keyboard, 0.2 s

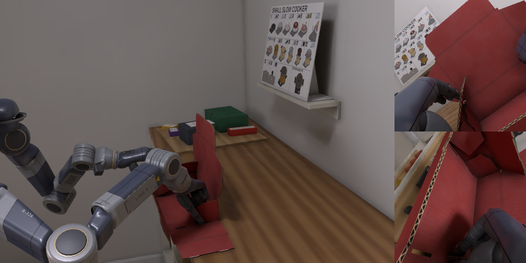R -31 544 1025, 38 92 -8, 8 5 100, 0, tips 11 34 125, 18 44 123, 6 45 62, -10 43 55, -22 42 51. L -151 478 1193, 64 76 12, -75 65 -14, 95, tips 16 8 123, 21 -97 126, 4 -106 125, -12 -107 122, -28 -105 102. Base. Camera 1421, -2 28 96, 100 6 0

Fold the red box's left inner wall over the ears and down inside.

L> d18 r1 s3 k2 e2 j11 x1 thumb -2 0 0
